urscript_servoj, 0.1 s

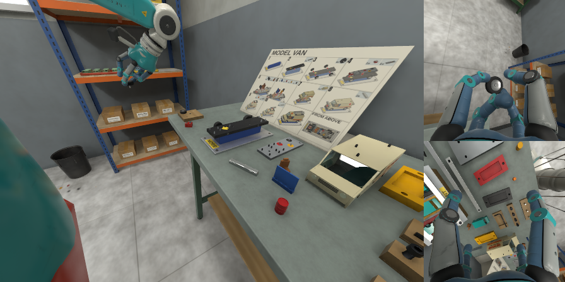R joints 77 76 -53 126 106 -98 -21, 354 -276 254, 0 0 -100, 0 100 0, 126, tips 0 -73 123, 72 0 123, 0 72 123, -72 0 123. L joints 77 88 -91 97 -101 109 151, 339 599 172, -44 56 -70, -42 56 71, 0, tips 0 30 123, 19 0 125, 0 17 79, -20 0 122. Torso joints 486. Base. Head 42 32. Camera 144 60 251, 63 56 -53, 66 -75 0
servoj([1.3396, 1.3316, -0.9274, 2.1981, 1.8445, -1.7167, -0.3743]) # right
rq_move(0) # right
set_thumb([0.000, -0.073, 0.123]) # right
set_index([0.072, 0.000, 0.123]) # right
set_middle([0.000, 0.072, 0.123]) # right
set_ring([-0.072, 0.000, 0.123]) # right
servoj([1.3419, 1.5310, -1.5922, 1.6952, -1.7708, 1.9047, 2.6271]) # left
rq_move(255) # left
set_thumb([0.000, 0.030, 0.123]) # left
set_index([0.019, 0.000, 0.125]) # left
set_middle([0.000, 0.017, 0.079]) # left
set_ring([-0.020, 0.000, 0.122]) # left
set_torso([0.486])
set_base([0.000, 0.000, 0.0000])
set_head([0.7248, 0.5572])

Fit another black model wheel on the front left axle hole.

servoj([1.3392, 1.3287, -0.9292, 2.1930, 1.8425, -1.7175, -0.3772]) # right
servoj([1.3485, 1.4881, -1.5807, 1.7418, -1.7547, 1.9115, 2.5305]) # left
set_index([0.007, 0.000, 0.121]) # left
set_middle([0.000, 0.018, 0.079]) # left
set_ring([-0.010, 0.000, 0.118]) # left
set_base([-0.001, 0.000, 0.0013])
